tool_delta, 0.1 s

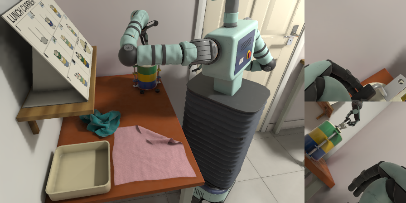R 284 711 1355, -72 70 6, -69 -72 6, 22, tips 13 22 105, 18 56 106, 4 56 105. L -28 488 1205, 28 96 -9, 29 -17 -94, 13, tips 14 -25 104, 18 -50 105, 4 -51 105. Base. Camera 753, 1 59 80, 100 -1 0

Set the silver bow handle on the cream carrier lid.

R500500500500500500499t500500500i499500499m500500500 L498499507502500501488t501486495i499510496m500506497 B500500500
